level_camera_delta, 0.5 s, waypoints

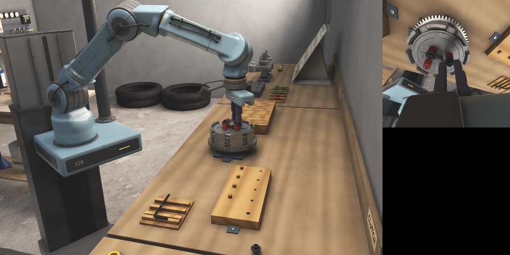R 115 346 994, 0 100 0, 32 0 -95, 14. Base. Camera 460, -2 35 94, 100 5 0

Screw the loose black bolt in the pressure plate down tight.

R496500495500380499500
